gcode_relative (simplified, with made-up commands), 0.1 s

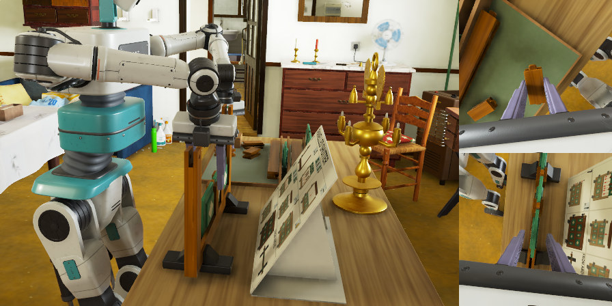R 454 -319 167, -3 30 -95, 100 6 -1, 48. L 366 222 81, 3 -1 -100, -67 -74 -1, 35. Base. Camera 725 -1309 546, -21 93 -29, 97 23 3

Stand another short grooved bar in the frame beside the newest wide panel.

T1 G91 G1 X5.3 Y14.6 Z13.6 A0.7 B1.9 C-2.0 S47.7
T2 G91 G1 X7.9 Y-12.6 Z17.5 A-0.9 B-3.0 C-1.6 S0.3
